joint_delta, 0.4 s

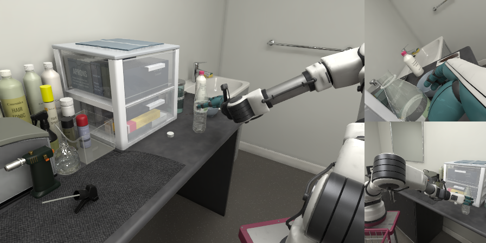R joints -36 -58 -108 128 18 -59 15, 308 -750 137, 59 -72 -37, -77 -63 0, 82, tips 15 -1 124, 21 95 125, 4 98 125, -12 98 122. Camera 618 111 479, -21 -88 -43, -98 22 4

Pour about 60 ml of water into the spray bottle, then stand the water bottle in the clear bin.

R468492492471510498493485t500508500i500494500m500492500r500492500
